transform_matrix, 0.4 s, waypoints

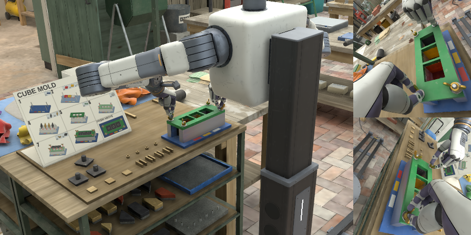R 369 -191 118, -1 -2 -100, 22 98 -2, 0, tips 6 39 122, 17 57 125, 6 43 71, -10 41 63, -21 39 57. L 453 22 119, 0 0 -100, -34 94 0, 0, tips 27 -42 122, 16 -59 125, 7 -44 65, -10 -42 58, -22 -41 52. Base. Camera -837 1093 861, 69 -59 -41, -67 -75 -4
right matrix: -0.975 0.221 -0.013 0.369 0.221 0.975 -0.016 -0.191 0.009 -0.018 -1.000 0.118; gripper: 0.000; thumb: 0.006 0.039 0.122; index: 0.017 0.057 0.125; middle: 0.006 0.043 0.071; ring: -0.010 0.041 0.063; little: -0.021 0.039 0.057
left matrix: -0.939 -0.344 -0.001 0.453 -0.344 0.939 0.004 0.022 0.000 0.004 -1.000 0.119; gripper: 0.000; thumb: 0.027 -0.042 0.122; index: 0.016 -0.059 0.125; middle: 0.007 -0.044 0.065; ring: -0.010 -0.042 0.058; little: -0.022 -0.041 0.052
base: 0.000 0.000 0.000

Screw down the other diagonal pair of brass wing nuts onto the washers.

right matrix: -0.954 0.301 -0.014 0.369 0.301 0.954 -0.016 -0.192 0.008 -0.019 -1.000 0.117; gripper: 0.002; thumb: 0.015 0.035 0.124; index: 0.016 0.059 0.124; middle: 0.006 0.043 0.072; ring: -0.010 0.041 0.064; little: -0.021 0.040 0.056
left matrix: -0.963 -0.268 0.001 0.452 -0.268 0.963 0.002 0.023 -0.001 0.001 -1.000 0.118; thumb: 0.015 -0.037 0.123; index: 0.016 -0.057 0.124; middle: 0.007 -0.044 0.066; ring: -0.010 -0.041 0.059; little: -0.021 -0.040 0.054
base: 0.000 0.000 -0.001
